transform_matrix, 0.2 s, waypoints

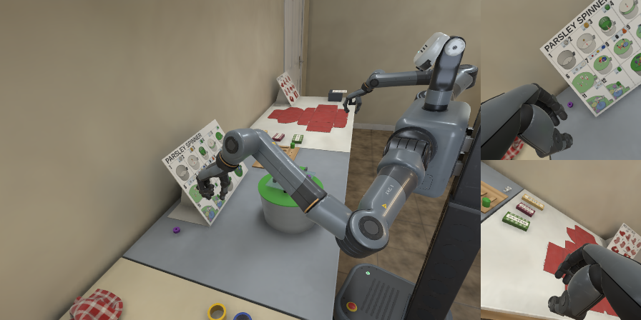R 471 -523 156, 0 1 -100, 100 -1 0, 31, tips 17 23 123, 26 70 125, 6 70 125, -13 40 66. L 494 565 197, 0 0 -100, -95 -31 0, 23, tips 17 -27 124, 25 -67 125, 6 -67 125, -13 -40 66. Base. Camera -17 996 662, 60 -65 -47, -76 -65 -7
right matrix: 0.006 1.000 -0.001 0.471 1.000 -0.006 0.008 -0.523 0.008 -0.001 -1.000 0.156; gripper: 0.031; thumb: 0.017 0.023 0.123; index: 0.026 0.070 0.125; middle: 0.006 0.070 0.125; ring: -0.013 0.040 0.066
left matrix: 0.312 -0.950 0.004 0.494 -0.950 -0.313 -0.003 0.565 0.004 -0.003 -1.000 0.197; gripper: 0.023; thumb: 0.017 -0.027 0.124; index: 0.025 -0.067 0.125; middle: 0.006 -0.067 0.125; ring: -0.013 -0.040 0.066
base: 0.000 0.000 0.000

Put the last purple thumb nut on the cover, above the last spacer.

right matrix: 0.006 1.000 -0.002 0.471 1.000 -0.006 0.008 -0.523 0.008 -0.002 -1.000 0.155; gripper: 0.030; middle: 0.006 0.070 0.124
left matrix: 0.312 -0.950 0.003 0.498 -0.950 -0.312 -0.003 0.566 0.004 -0.002 -1.000 0.208; gripper: 0.029; thumb: 0.017 -0.023 0.124; index: 0.026 -0.071 0.125; middle: 0.006 -0.071 0.125; ring: -0.013 -0.041 0.066
